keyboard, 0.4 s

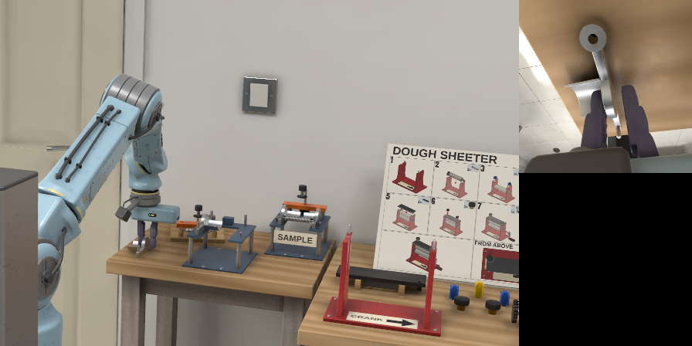R -231 581 1888, 0 100 0, 98 0 -19, 16. Camera 604, 1 21 98, 100 -6 0

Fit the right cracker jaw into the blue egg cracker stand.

> x16
